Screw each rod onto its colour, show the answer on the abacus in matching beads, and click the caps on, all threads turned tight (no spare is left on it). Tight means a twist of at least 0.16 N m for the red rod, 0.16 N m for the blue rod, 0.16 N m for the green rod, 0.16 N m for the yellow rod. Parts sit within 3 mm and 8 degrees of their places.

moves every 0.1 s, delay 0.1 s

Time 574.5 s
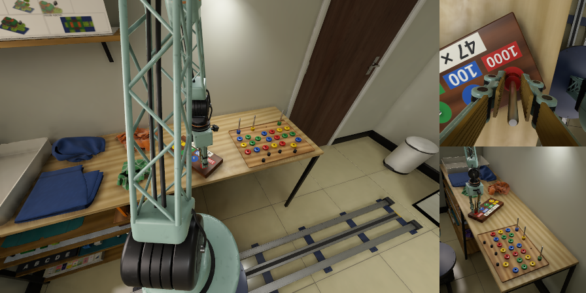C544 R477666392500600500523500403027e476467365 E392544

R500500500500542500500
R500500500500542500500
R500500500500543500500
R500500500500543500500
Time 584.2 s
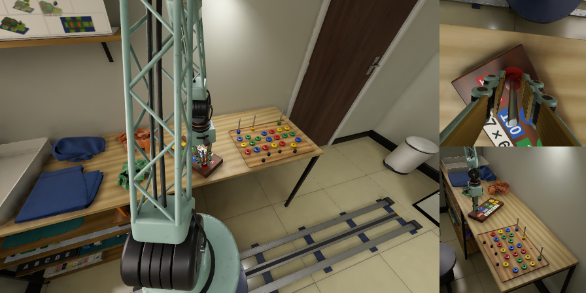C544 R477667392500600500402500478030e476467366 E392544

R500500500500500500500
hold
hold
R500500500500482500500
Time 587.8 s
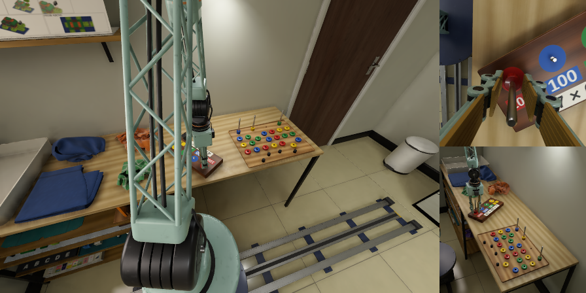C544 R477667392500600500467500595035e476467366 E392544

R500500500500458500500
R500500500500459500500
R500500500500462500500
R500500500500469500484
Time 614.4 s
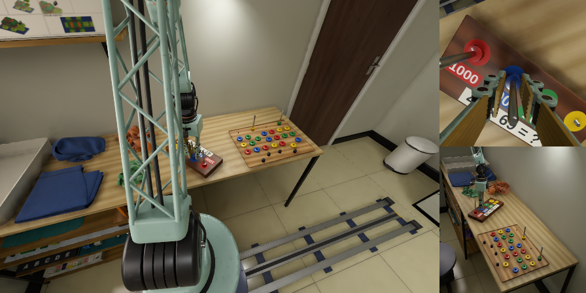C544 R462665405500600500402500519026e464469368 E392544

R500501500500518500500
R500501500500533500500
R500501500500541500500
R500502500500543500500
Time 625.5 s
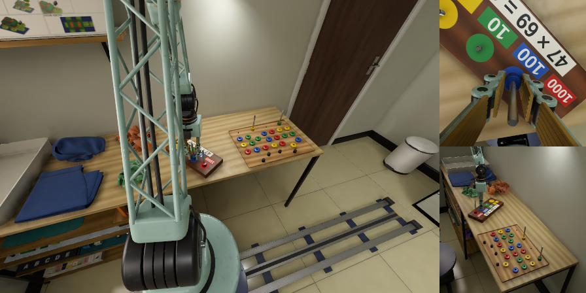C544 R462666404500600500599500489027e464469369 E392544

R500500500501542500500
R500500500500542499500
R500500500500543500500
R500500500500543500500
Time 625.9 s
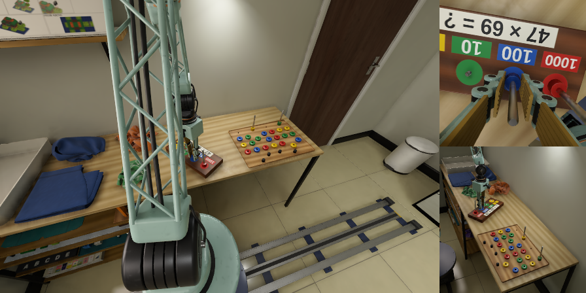C544 R462666405501600500574500433027e464469369 E392544

R500500500500543500500
R500500500500542500500
R500500500500542500500
R500500500500543500500
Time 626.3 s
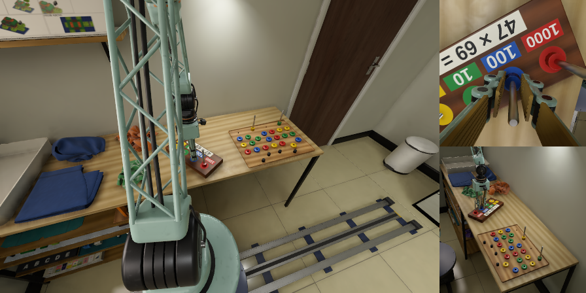C544 R462666404500600499521500402026e464469369 E392544

R500500500500543500500
R500500500500543500500
R500500500500542499500
R500500500500542499500
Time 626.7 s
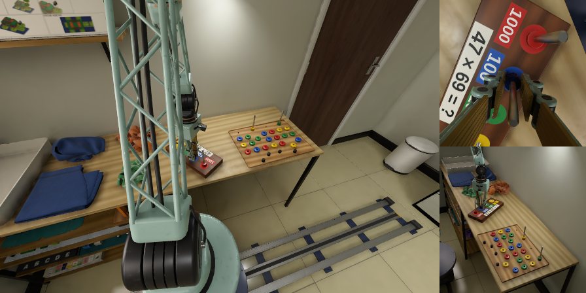C544 R462666404500600499459499409026e464469369 E392544

R500500500501543500500
R500500500501543501500
R500500501500537500510
R500500501500521500508
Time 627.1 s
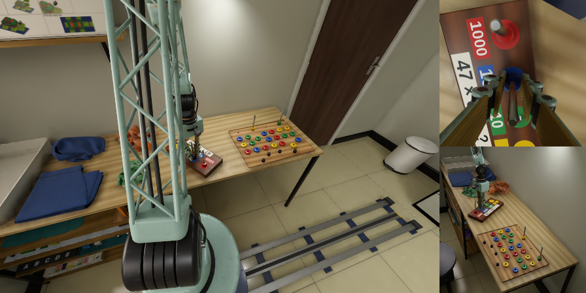C544 R462666404500600500413500451026e465469369 E392544

hold
R501499499500500500500
hold
R500500500
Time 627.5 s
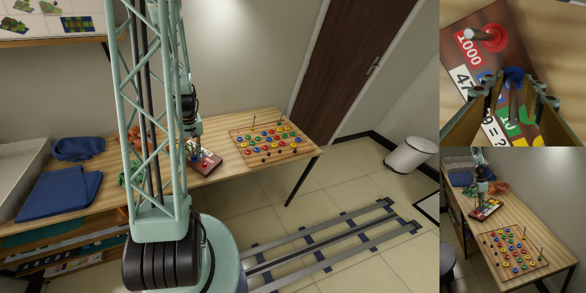C544 R462666405500600500405500468035e465469369 E392544

hold
hold
hold
hold
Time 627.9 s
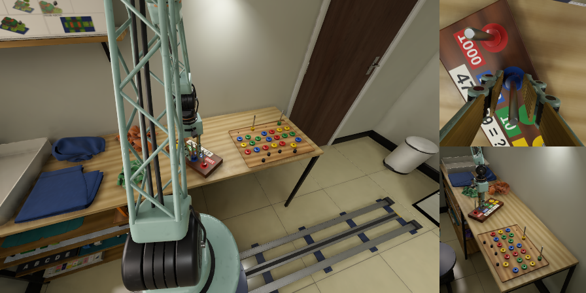C544 R462666405500600500405500468035e465469369 E392544

hold
R500500500500483500500
R500500500500465500500
R500500500500457500500
R500500500500458500500
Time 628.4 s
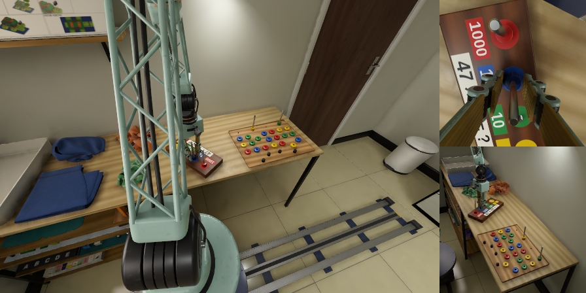C544 R462666405500600500421500439035e464469369 E392544

R500500500500458500500
R500500500500458500500
R500500500500458500500
R500500500500458500500
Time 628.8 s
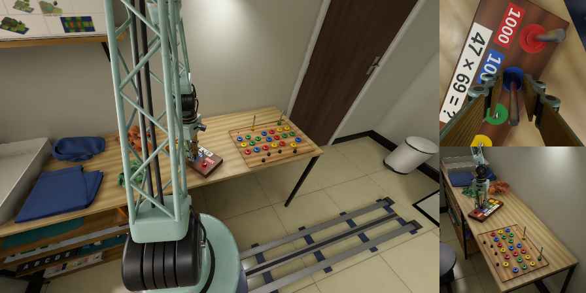C544 R462666405500600500471500404035e464469369 E392544

R500500500500457500500
R500500500500457500500
R500500500500458500500
R500500500500458500500
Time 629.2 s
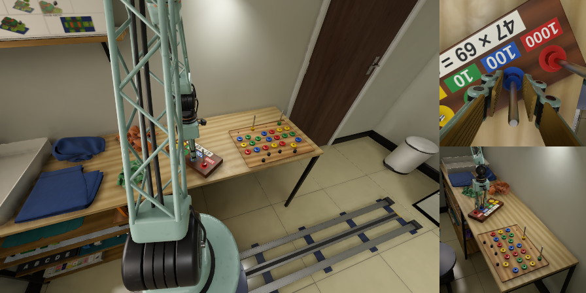C544 R462666405500600500533500405035e464469369 E392544

R500500500500458500500
R500500500500458500500
R500500500500458500500
R500500500500457500500
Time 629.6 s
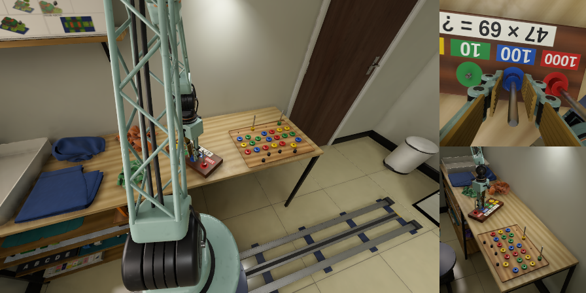C544 R462666405500600500581500442035e464469369 E392544

R500500500500458500500
R500500500500458500500
R500500500500458500500
R500500500500458500500
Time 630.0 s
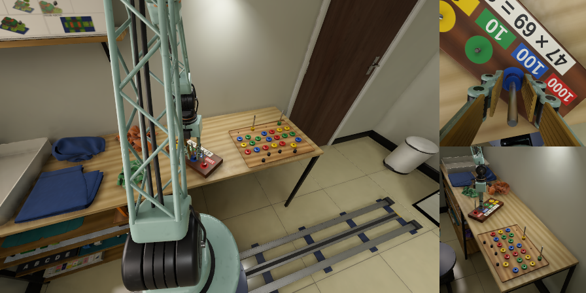C544 R462666405500600500600500501035e464469369 E392544

R500500500500458500500
R500500500500458500500
R500500500500457500500
R500500500500458500500
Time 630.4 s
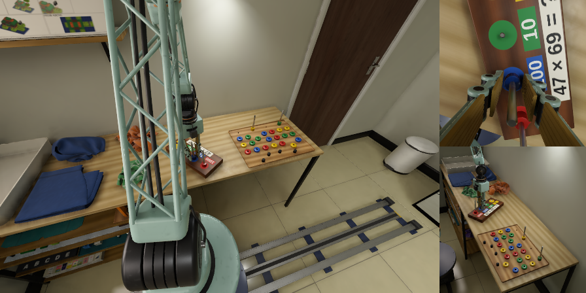C544 R462666405500600500581500559035e464469369 E392544

R500500500500458500500
R500500500500458500500
R500500500500458500500
R500500500500458500500
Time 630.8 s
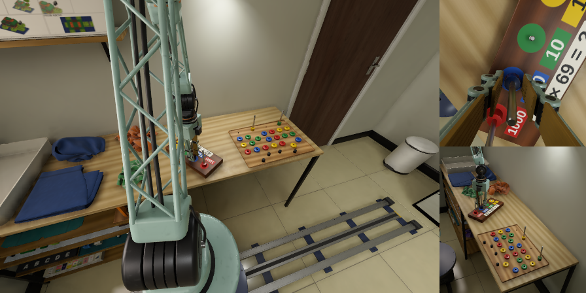C544 R462666405500600500531500595035e464469369 E392544

R500500500500458500500
R500500500500457500500
R500500500500458500500
R500500500500458500500
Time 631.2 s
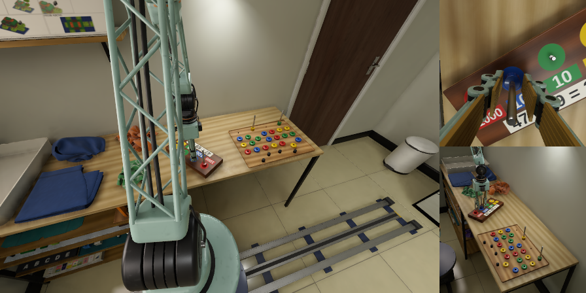C544 R462666405500600500470500595035e464469369 E392544

R500500500500458500500
R500500500500458500500
R500500500500458500500
R500500500500463500500
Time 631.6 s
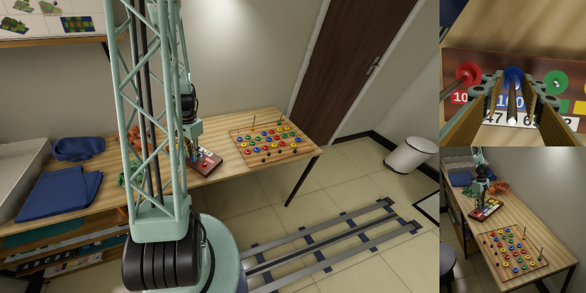C544 R462666405500600500420500560035e464469369 E392544

R500500500500469500485
R500500500500477500500
R500500500500486500500
R500500500500493500500
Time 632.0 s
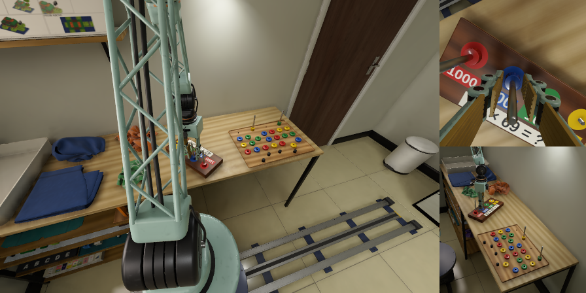C544 R462666405500600500403500522032e464469369 E392544

R500500500
hold
R500500500500501500492
hold
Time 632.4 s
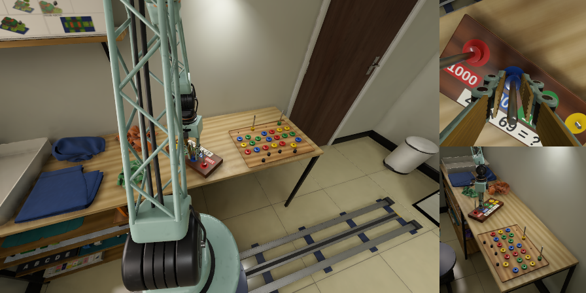C544 R462666405500600500402500519027e464469369 E392544

hold
R500500500500517500500
R500500500500535500500
R500500500500542500500
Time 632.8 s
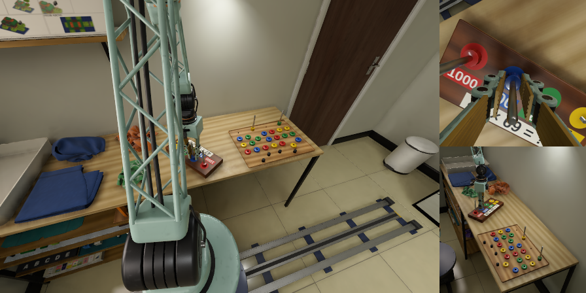C544 R462666405500600500406500535027e464469369 E392544

R500500500500542500500
R500500500500543500500
R500500500500543500500
R500500500500542500500
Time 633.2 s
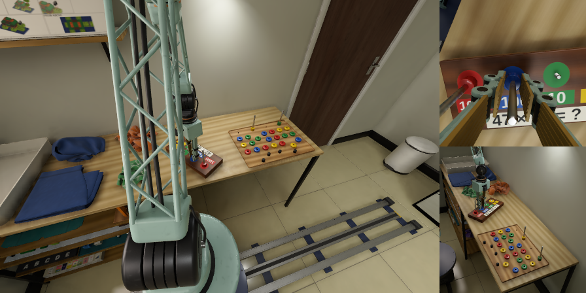C544 R462666405500600500445501583027e464469369 E392544

R500500500500542500500
R500500500500543500500
R499500500500543500500
R499500500500542500500
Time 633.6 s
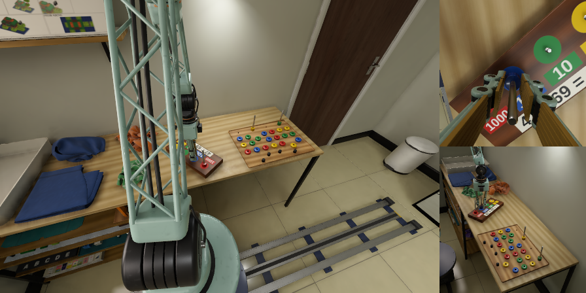C544 R462666404500600500504500600027e464469369 E392544

R499500500500542500500
R500500501500542500500
R500500501500542500500
R500500501500543500500
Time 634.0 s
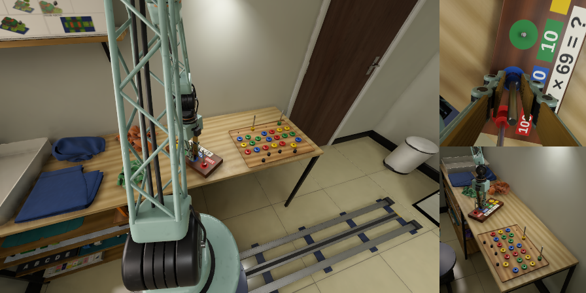C544 R462666404500600500561500579027e464469369 E392544

R500500501500543500500
R500500501500543500500
R500500501500542500500
R500500501501542500500
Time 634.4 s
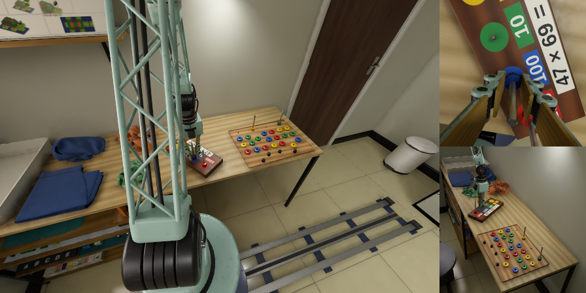C544 R462666404500600499596500527027e464469369 E392544

R500500501501543500500
R500500501500543500500
R500500501500542500500
R500500501500542500500
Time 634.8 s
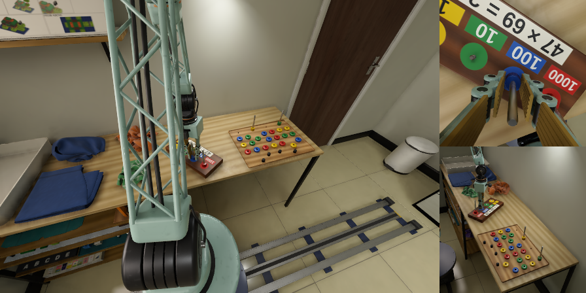C544 R462666404500600499594500466027e464469369 E392544

R500500500500542499500
R500500500500543500500
R500500500500543500500
R500500500500543500500
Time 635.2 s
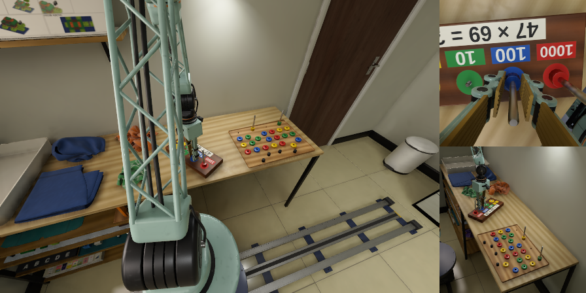C544 R462666404500600500556500417027e464469369 E392544

R500500500500542500500
R500500500500542499500
R500500500500543500500
R500500500500543500500
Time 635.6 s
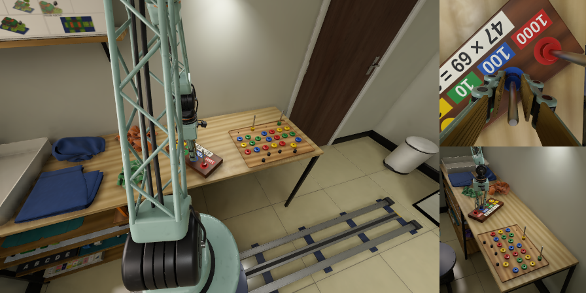C544 R462666404501600499497499400027e464469369 E392544

R500500500501543500500
R500500500500542500500
R500500500500542500500
R500500500500542500500
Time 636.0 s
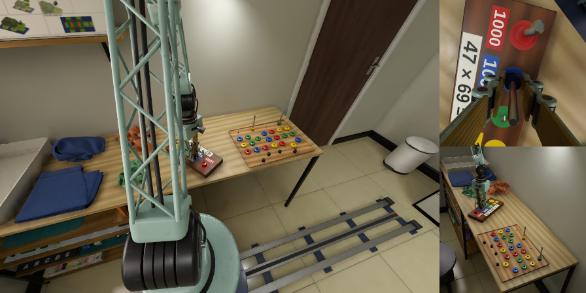C544 R462666404500600500439500421027e464469369 E392544

R500500500500543500500
R500500500500538500510
R500500500500522500508
hold
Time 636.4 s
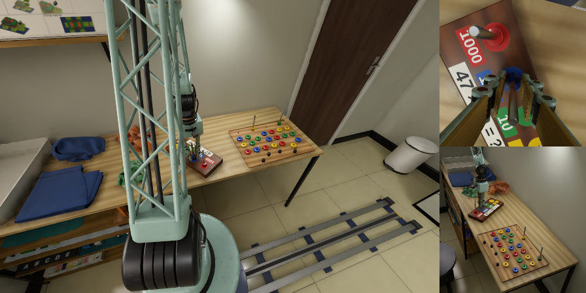C544 R462667404500600500406500466029e464469369 E392544

hold
hold
hold
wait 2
R500500500500483500500
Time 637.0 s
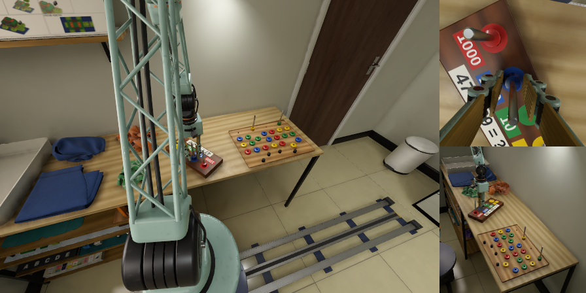C544 R462667404500600499405500468035e464469369 E392544

R500500500500465500500
R500500500500458500500
R500500500500457500500
R500500500500457500500
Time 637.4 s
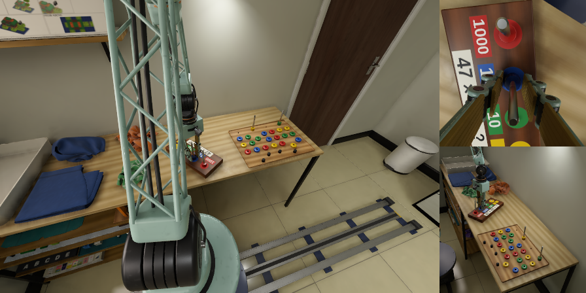C544 R462667404500600500425500433035e464469369 E392544

R500500500500458500500
R500500500500458500500
R500500500500458500500
R500500500500458500500
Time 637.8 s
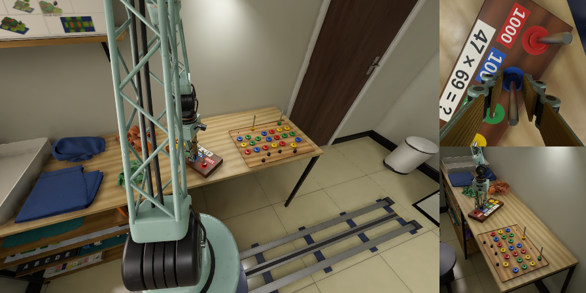C544 R462667404500600500479500402035e464469369 E392544

R500500500500458500500
R500500500500457500500
R500500500500458500500
R500500500500458500500
